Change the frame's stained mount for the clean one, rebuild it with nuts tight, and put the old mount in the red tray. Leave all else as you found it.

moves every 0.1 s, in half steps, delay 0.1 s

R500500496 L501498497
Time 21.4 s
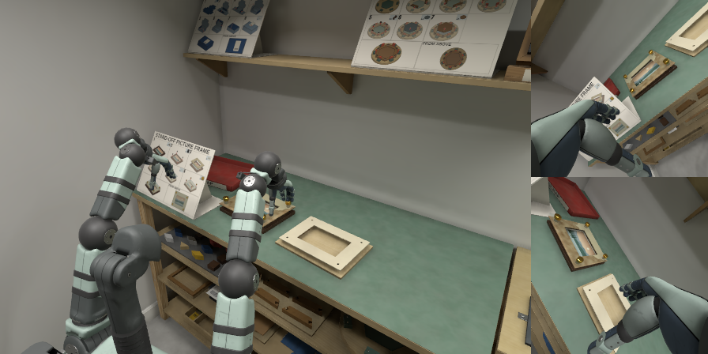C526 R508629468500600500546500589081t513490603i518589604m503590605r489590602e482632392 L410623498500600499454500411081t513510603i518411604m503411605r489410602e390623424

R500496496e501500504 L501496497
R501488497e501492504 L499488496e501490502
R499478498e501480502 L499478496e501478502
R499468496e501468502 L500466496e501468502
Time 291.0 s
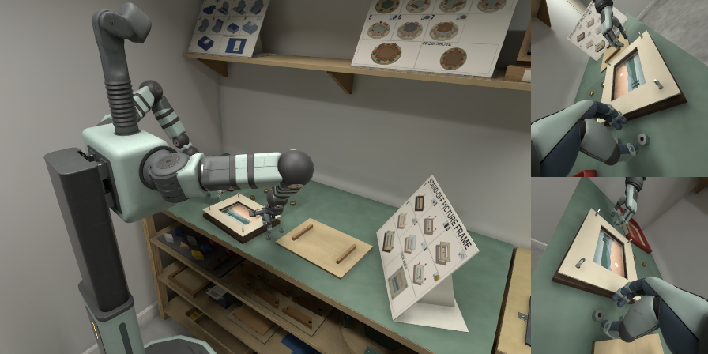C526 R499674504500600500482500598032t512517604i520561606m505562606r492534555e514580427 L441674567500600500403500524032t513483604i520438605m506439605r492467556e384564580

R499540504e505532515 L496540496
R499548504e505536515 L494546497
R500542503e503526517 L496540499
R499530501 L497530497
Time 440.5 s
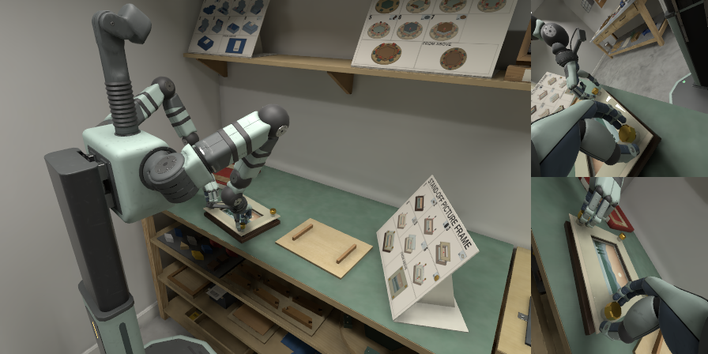C526 R476671505500600500523500597036t513515604i520564606m505564605r492534555e505563462 L440670546500600500438500579036t513485605i520436605m505437605r492466555e397560573

R497498500500440500500 L497500497500444500500
R497500500500416500500 L497500497500418500500
R499500499500398500500 L499500499501400499500
R499498499500392500500 L499498499501394499500
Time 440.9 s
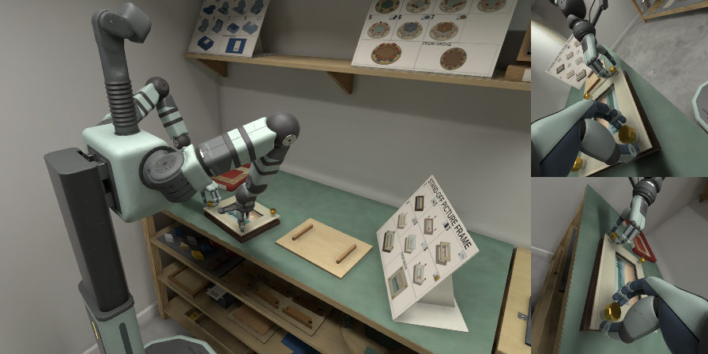C526 R475671505500600499466501594036t513515604i520564606m505564605r492534555e508563454 L440670546499600500405500532036t513485605i520436605m505437605r492466555e391561577

R500498500500404500500 L499498499501404499500e531508491
R500498497500428500500 L501500499501428499500
R497500497499446501500 L501500499501446499500
R499500499500454500500 L500498497501454499500
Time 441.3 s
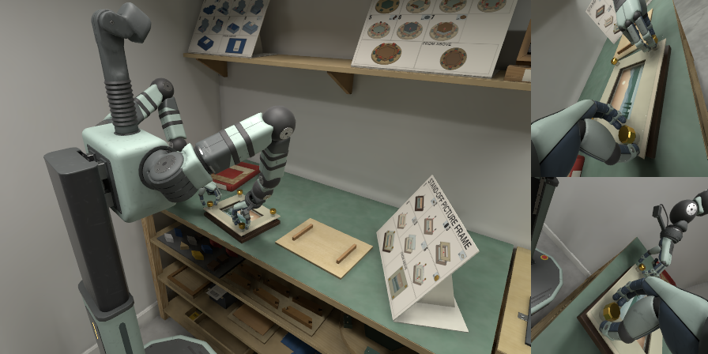C526 R475671505500600500420500560036t513515604i520564606m505564605r492534555e505561460 L440671546499600499403499475036t513485605i520436605m505437605r492466555e400561573

R497500497500456500500 L500496497501454499500
R498498496500456500500 L500498497500454500500e587490425
R500498497500456500500 L500498497500454500500e579506428
R499500499500456500500 L500498497500454500500e567518434
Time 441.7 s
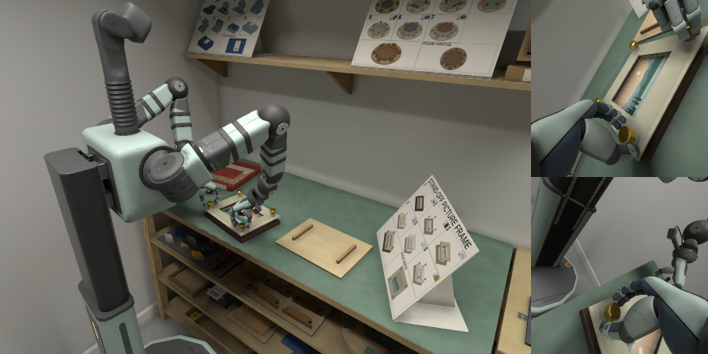C526 R476671504500600500405500530036t513515604i520564606m505564605r492534555e501561467 L440670545500600499416499445036t513485605i520436605m505437605r492466555e418559558

R497500500499456499500 L499498499501454499500e556526446
R497498500499454499500 L497500500501452499500e543530461
R497498500500438500500 L497500500500436500500
R497500500500420500500 L499500499500418500500e539516441
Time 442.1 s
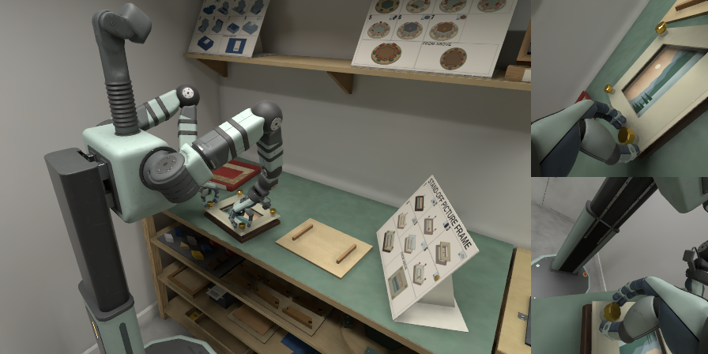C526 R476671505500600500400500491036t513515604i520564606m505564605r492534555e495561477 L440670545500600499443499418036t513485605i520436605m505436605r492466555e428564547

R497500500499406499500 L499498499503404500500
R497500500499398499500 L496498499501394499500
R496498502500418500500 L496498499501416499500
R496498502500460500500 L496500499500460500500
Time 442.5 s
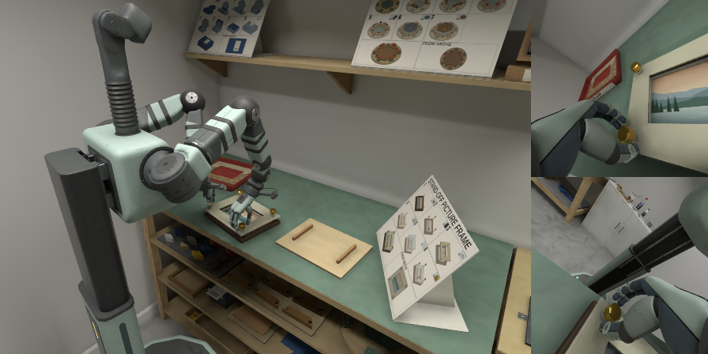C526 R476671505500600500428500430036t513515604i520564606m505564605r492534555e477561493 L440670545500600500509500400036t513485605i520436605m505436605r492466555e433566540

hold
hold
L500498497500500500500
hold
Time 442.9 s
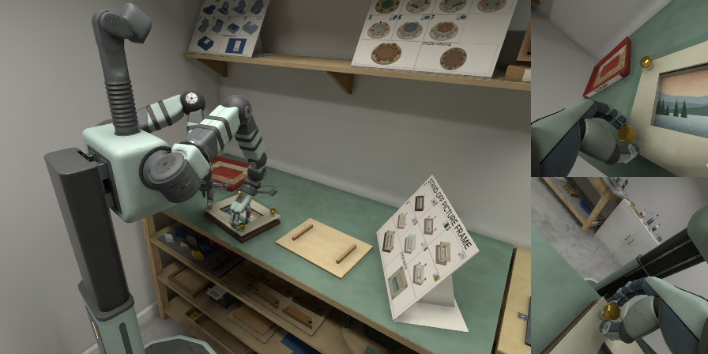C526 R476671505500600500431500427036t513515604i520564606m505564605r492534555e475561494 L440670545500600500513500401036t513485605i520436605m505437605r492466555e433566540

Rt500502500i500497500m500498500 Lt500497500i500502500m500502500
Rt500505500i500494500m500494500 Lt500494500i500505500m500505500
Ri500494500 Li500505500m500505500
Rt500504500i500494500m500494500 L500498500t500495500i500505500m500505500
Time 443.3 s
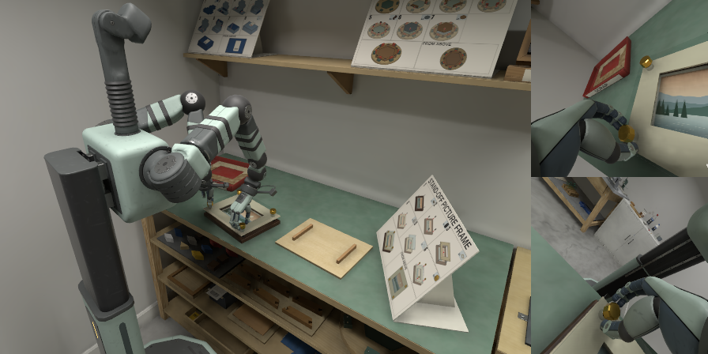C526 R476671505500600500431500427027t513519604i520559606m505559606r492534555e475561494 L440670545500600500513500401028t513480605i520440605m505440605r492466555e433566540

Rt500504500i500495500m500495500 Lt500495500i500505500m500501500
Lt500498499i500501499m500502499
Rt500504500i500499500 Lt500493498i499503499m500504498r500500499
Rt500505499i500496499m500497499 Lt501488496i499505498m500507497r500500497
Rt501512497i499492498m500493497r500500498 Lt501487496i499507499m500508498
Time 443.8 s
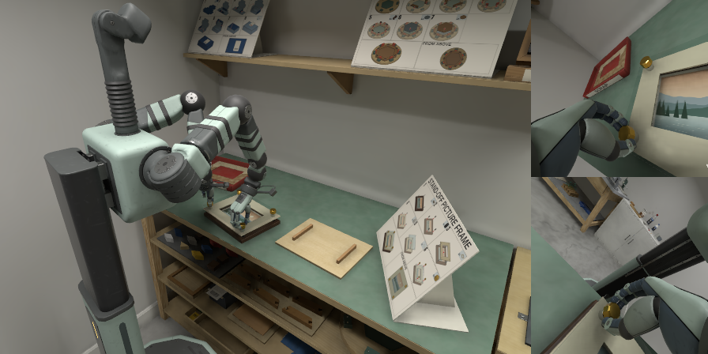C526 R476671505500600500431500427022t513521605i520556606m505555606r492534555e475561494 L440670546500600500513500401021t513476604i520443605m505442605r492466555e433566540

Rt501517495i499489497m499491496 Lt501487496m500508498
Rt501516495i498490497r500500497 Li499507498r500500498
R500498500i498490497m500491497 Lt500491498i499505499m499507498r500500498
R500496500t501514496i498491497m500492497r500500498 Lr500500498
R500496500t501513497m500493498r500500498 L499498499t500490497r500500498
Rt501512497i499492498r500500498 Lm500507498r500500498
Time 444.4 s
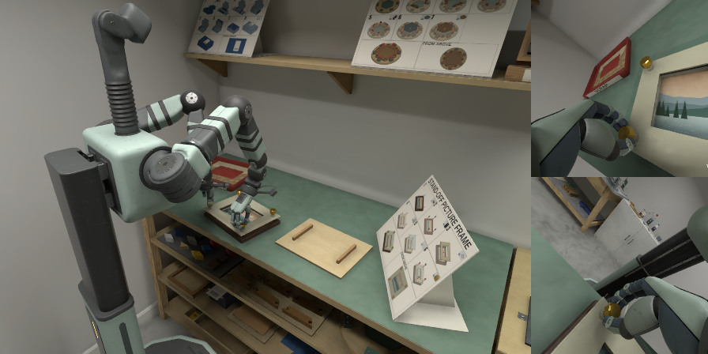C526 R476671505500600500431499427018t513523604i520554606m505554605r492534551e476562494 L440670546500600500513500401019t513475604i519444605m505442605r492466550e433566540

Rt501510497i499493498m500494498r500500498
R500496500501508499500t500508498i499494498m500495498r500500498 L499498499500508500500e497504509
R500498500501544499500t500506499i499495499m500496499r500501498 L499498499500544500500r500499499
R500498500501584499500t500504499i499496499m500497499r500501499 L499500501500584500500
R500498500501606501500t501504499r500501500 L500498500501604501500
